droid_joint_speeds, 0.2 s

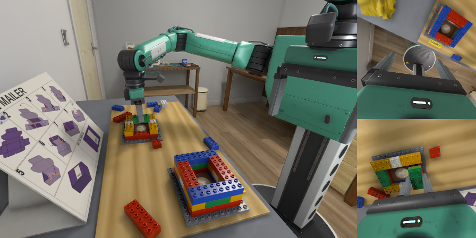R joints 109 54 -115 96 -76 82 57, 597 -345 102, -8 2 -100, 32 95 -1, 30. L joints 108 40 -83 118 -69 100 -99, 455 134 259, 0 0 -100, 0 -100 0, 110. Torso joints 521. Base. Camera 799 264 389, -47 -77 -42, -86 51 3

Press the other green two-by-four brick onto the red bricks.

[-0.12, -0.06, -0.01, -0.03, -0.03, -0.10, 0.02, 1.00, 0.00, 0.01, 0.00, 0.00, 0.00, 0.00, -0.01, 0.00, 0.000, 0.000, 0.000, 0.00]
